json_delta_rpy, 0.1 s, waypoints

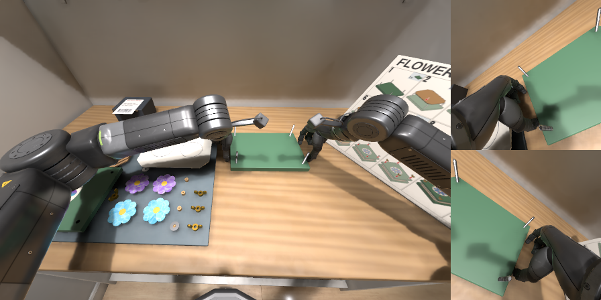R 579 -269 17, 1 7 -100, 100 0 1, 43, tips 16 7 124, 16 87 125, 6 43 74, -10 40 66, -21 40 59. L 580 -4 17, 1 -7 -100, -100 0 -1, 43, tips 16 -7 124, 15 -86 126, 6 -44 74, -10 -41 66, -21 -39 59. Base. Head 0 30. Camera 217 -1 376, 71 0 -70, 0 -100 0

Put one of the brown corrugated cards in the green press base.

{"right": {"position": {"x": 0.4, "y": -1.6, "z": 48.4}, "rotation": {"roll": 0.0, "pitch": -0.1, "yaw": 0.1}, "thumb": {"thumb_x": -0.6, "thumb_y": -0.2, "thumb_z": 0.1}, "index": {"index_x": -1.1, "index_y": -0.5, "index_z": -0.1}, "middle": {"middle_x": 0.0, "middle_y": 0.0, "middle_z": 0.1}, "ring": {"ring_x": 0.0, "ring_y": 0.0, "ring_z": -0.9}, "little": {"little_x": -0.4, "little_y": -1.0, "little_z": 0.7}}, "left": {"position": {"x": 0.6, "y": 2.2, "z": 48.4}, "rotation": {"roll": 0.2, "pitch": -0.2, "yaw": -0.9}, "thumb": {"thumb_x": -0.4, "thumb_y": 0.1, "thumb_z": 0.1}, "index": {"index_x": 0.1, "index_y": 0.2, "index_z": 0.0}, "middle": {"middle_x": 0.0, "middle_y": 0.0, "middle_z": 0.1}, "ring": {"ring_x": -0.1, "ring_y": -0.1, "ring_z": -0.9}, "little": {"little_x": 0.2, "little_y": 0.0, "little_z": 0.1}}, "base": {"forward": -0.1, "left": 0.0, "turn_left": 0.0}, "head": {"pan": -0.2, "tilt": 0.1}}
